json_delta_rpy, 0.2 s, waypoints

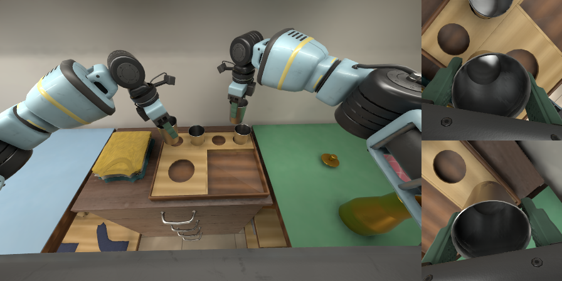R 644 -115 177, 6 -3 -100, 87 -49 7, 68. L 544 133 172, 6 -26 -96, -86 -50 8, 68. Base. Camera 191 -2 509, 66 -1 -75, -2 -100 0

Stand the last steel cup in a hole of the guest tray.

{"right": {"position": {"x": -17.3, "y": 41.4, "z": -3.0}, "rotation": {"roll": -0.3, "pitch": -0.3, "yaw": 0.9}, "grip": 0.53}, "left": {"position": {"x": 34.1, "y": 5.4, "z": -27.0}, "rotation": {"roll": 0.0, "pitch": 0.0, "yaw": 0.1}, "grip": 0.52}, "base": {"forward": 0.2, "left": 0.1, "turn_left": 0.0}}
